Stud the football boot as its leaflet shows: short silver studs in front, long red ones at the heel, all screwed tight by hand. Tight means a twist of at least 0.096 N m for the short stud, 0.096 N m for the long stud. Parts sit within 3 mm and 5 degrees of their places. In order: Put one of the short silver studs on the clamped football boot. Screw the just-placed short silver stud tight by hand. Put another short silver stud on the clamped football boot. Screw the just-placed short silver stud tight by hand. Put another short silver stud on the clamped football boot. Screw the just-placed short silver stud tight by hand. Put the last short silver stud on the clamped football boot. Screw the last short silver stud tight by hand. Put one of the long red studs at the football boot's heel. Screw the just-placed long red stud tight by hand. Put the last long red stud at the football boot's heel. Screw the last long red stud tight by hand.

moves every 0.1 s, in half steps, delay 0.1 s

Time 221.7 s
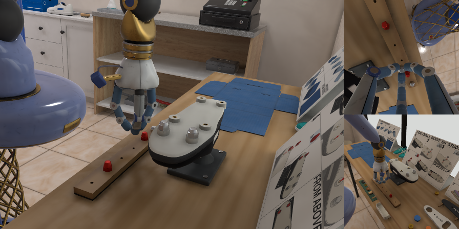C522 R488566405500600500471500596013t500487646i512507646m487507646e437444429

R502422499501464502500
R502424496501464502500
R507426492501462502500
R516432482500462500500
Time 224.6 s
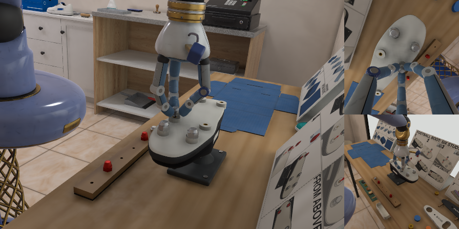C522 R508547382500600500406500534013t500487646i512507646m487507646e435452399

R503502500e498506488
hold
R500502497500502500500
R499502498500516500500
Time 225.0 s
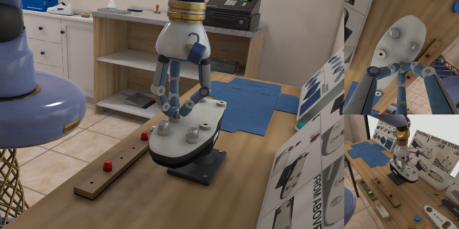C522 R508547382500600500406500534013t500487646i512507646m487507646e434453397

R500502500500534500500
R498504501500566500500
R500504500500596500500
R500502500498612501500
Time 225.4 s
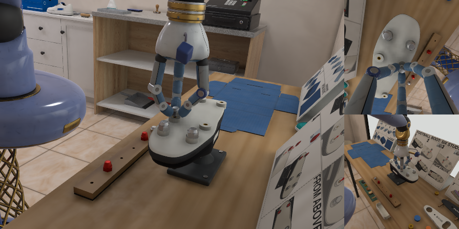C522 R508547382500600500418500558012t500487646i512507646m488508645e435452399

R501502502498614501500
R501502502498614501500
R500502500500614500500
R500502500500612500500
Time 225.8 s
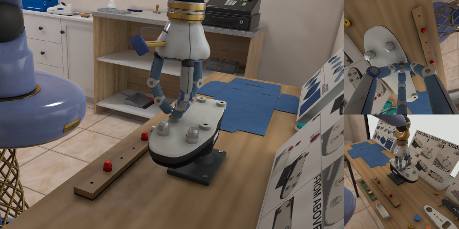C522 R508547382500600500488500599013t500487646i513507646m488508645e437451404

R500502500498614501500m504496498
R500502500498614501500
R500502500498614501500
R500502500500612500500
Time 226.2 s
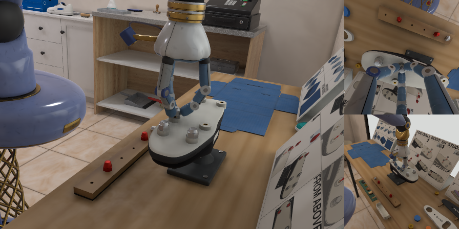C522 R508547382500600500565500576013t500486646i513507646m487507646e439450408

R501502502500612500500
R500502500498614501500
R500502500498614501500
R500502500500614500500
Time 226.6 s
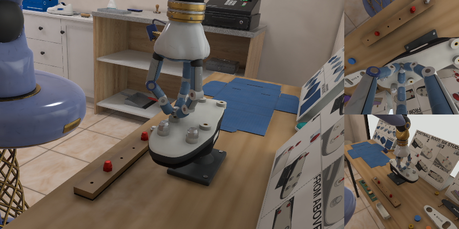C522 R508547382500600500600500502013t500486646i512507646m487507646e441449412

R500502500500612500500
R500502500498612501500
R500502500497614500500
R500500500499612498500
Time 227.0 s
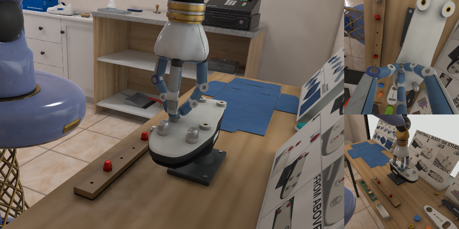C522 R508547382500600500569500427013t500486646i512507646m487507646e443449416

R500500500500612500500
R500500500498612501500
R500500500498612501500
R500500500499612498500
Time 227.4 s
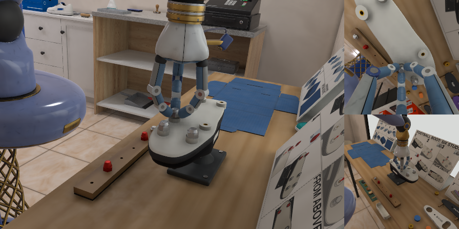C522 R508547382500600500492500400013t500486646i512507646m487507646e444449419

R500500500497612500500
R498500501498612501500
R500500503500612500500
R498500501500612500500
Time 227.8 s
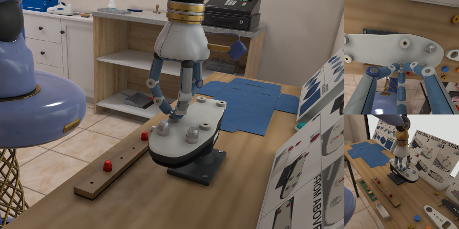C522 R508547382500600500420500439013t500486646i512507646m487507646e446450423

R498500501498612501500
R501500502498612501500i492498496
R501500502498610501500
R498500501500590500500e518508529
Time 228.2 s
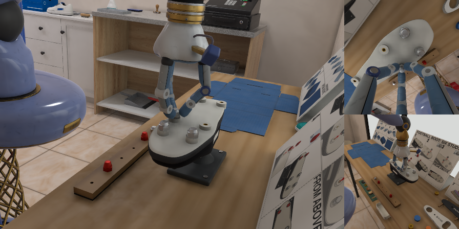C522 R508547382500600500402500519013t500486646i513507646m488507646e449450427

R497502503501572502500e542524561
R498502501500564503500e571552595
R501496502498550501500t500505498i494498498e572564596
R503490503499526498500e540542560
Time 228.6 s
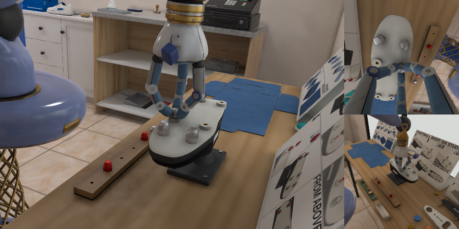C522 R507547382499600501430499571013t500486646i512507646m487506646e457456439

R501488502e513514523
Ri494497497m504499498e503502503
Rt500501500i498498499m500501500
Ri500499500m499501501
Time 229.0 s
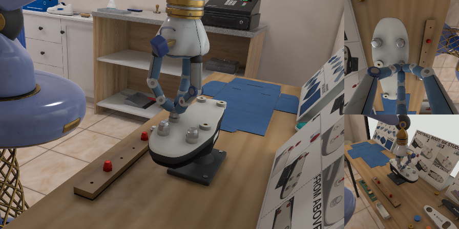C522 R507545382500600500438500579005t500489645i508506645m492504643e463461447

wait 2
Ri499500500m501500500
Rt500499500i500501500m500500499
Rt500498500i501501500m499500499
Rt500497500i502501500m498501500
Rt500497500i503501500m497502500
Rt500497500i503502500m498501500
Ri503502500
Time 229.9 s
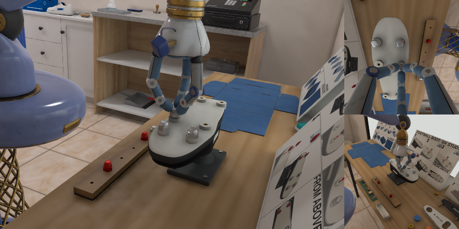C522 R508546382500600500438500578010t500486645i511507645m489506644e463461446

Rt500497501i504502501m497502502
Rt500497501m496503502
R500500500500482500500i503501501m496503502
R500500500500440500500
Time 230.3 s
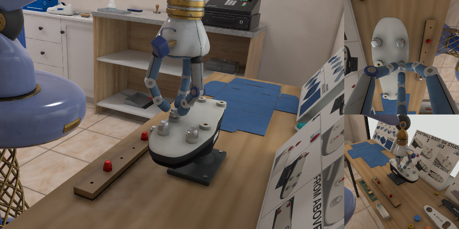C522 R508546382500600500438500578018t500482646i514509646m486508645e463461446

R500500500500404500500m498501501
R499500498500390500500
R500502500502388499500
R500502500502388499500
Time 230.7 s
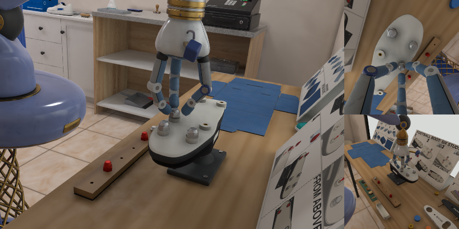C522 R507546382500600500404500529022t500481646i516510646m484509646e459457442

R500502500502388499500t500499500
R500500500502388499500
R500500500500388500500
R500502500500388500500
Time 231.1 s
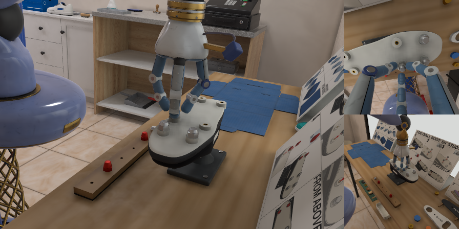C522 R508546382500600500414500448023t500480646i516510646m484509646e455454436

R500502500502390499500
R499502498502390499500
R500500500502388499500e489494483
R500502500502388499500
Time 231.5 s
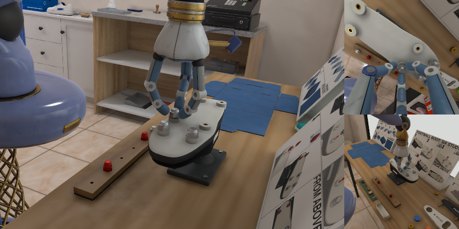C522 R508547382500600500481500402023t500480646i516510646m484509646e451451431

R500502500502388499500
R499502498500388500500
R500502500501388502500
R500500500501388502500
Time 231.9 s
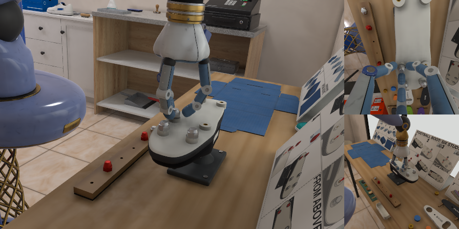C522 R508547382500600500561499420023t500480646i516510646m483509646e449450427

R500498500502388499500
R500498500502390499500
R500500500502390499500
R500500500501388502500
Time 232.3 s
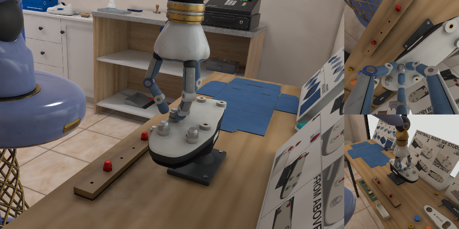C522 R508547382500600500600500492023t500480646i516510646m483509646e446449423

R500500500500388500500
R500500500502388499500
R500500500502388499500
R500500500500388500500e495500491
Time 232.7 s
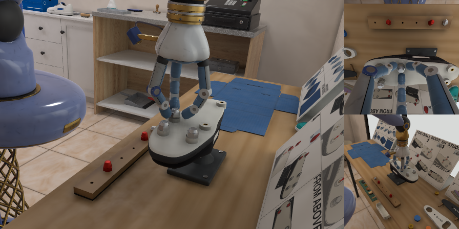C522 R508547382500600500573500568023t500480646i516510646m483509646e444449419

R500502500500388500500
R498502501501388502500
R499502498502388499500
R500502500502388499500
